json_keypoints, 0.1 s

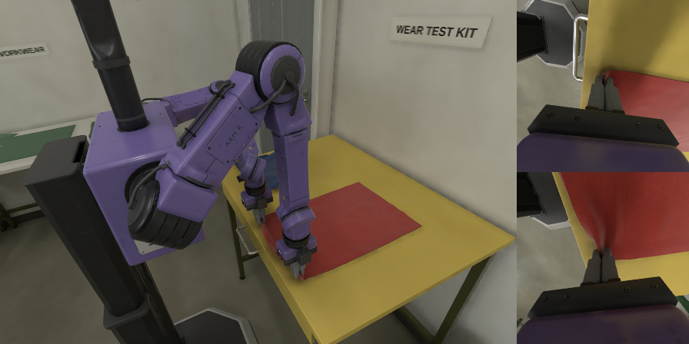R 344 -208 865, 3 0 -100, 100 1 3, 7. L 339 36 865, 4 0 -100, 100 1 4, 6. Base. Camera 93 -627 1502, 30 79 -53, 91 -40 -8
{"right": {"points": [340.3, -208.3, 985.0, 330.7, -208.4, 864.6, 357.3, -208.1, 865.5]}, "left": {"points": [334.4, 36.4, 984.7, 352.2, 36.6, 865.3, 326.0, 36.3, 864.3]}, "base": [0.0, 0.0, 0.000]}

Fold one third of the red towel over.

{"right": {"points": [347.3, -208.7, 1006.7, 337.5, -208.6, 886.5, 360.6, -208.6, 886.9]}, "left": {"points": [347.5, 35.4, 1006.4, 363.5, 35.4, 886.7, 336.2, 35.3, 886.1]}}
